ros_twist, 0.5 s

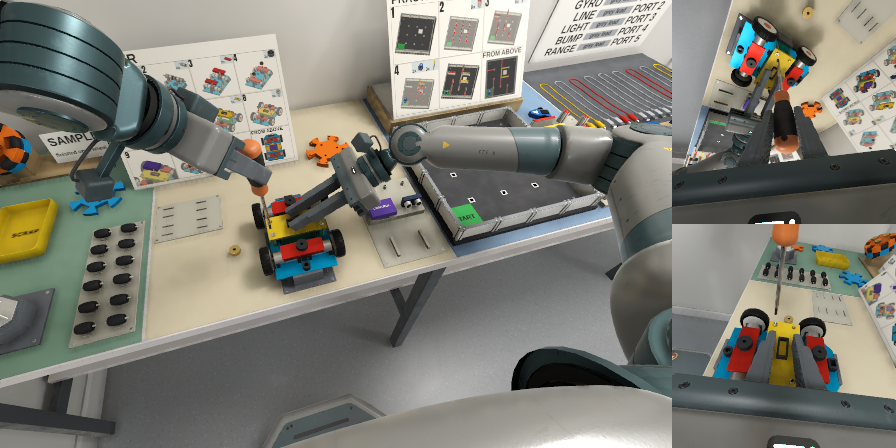R 522 -48 89, -1 87 -50, 100 1 0, 25. L 501 5 250, 37 -42 -83, 75 66 0, 32. Base. Camera 126 -21 587, 57 -16 -80, -27 -96 0

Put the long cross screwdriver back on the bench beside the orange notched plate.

right_twist: {linear: {x: -0.001, y: -0.056, z: 0.064}, angular: {x: 0.00, y: 0.00, z: 0.00}}
right_gripper: {position: 0.025}
left_twist: {linear: {x: 0.060, y: -0.033, z: -0.024}, angular: {x: -0.40, y: 0.45, z: 0.57}}
left_gripper: {position: 0.000}
cmd_vel: {linear: {x: 0.000, y: 0.000}, angular: {z: 0.000}}
